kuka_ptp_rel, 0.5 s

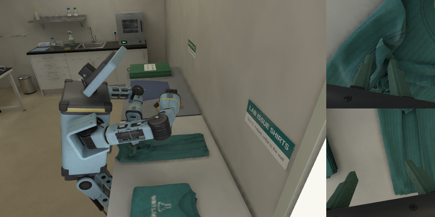R joints 114 27 -93 93 104 -94 78, 462 -106 303, -8 0 -100, 20 98 -2, 81. L joints 91 14 -115 123 -114 71 -49, 235 24 52, -4 -2 -100, -27 96 -1, 26. Torso joints 495. Base. Camera 122 -1123 1042, 25 83 -50, 95 -30 -3

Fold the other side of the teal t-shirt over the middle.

L: PTP_REL {A1 6.01, A2 3.92, A3 3.16, A4 5.49, A5 6.21, A6 0.55, A7 -10.53}
L: GRIP(44.8)
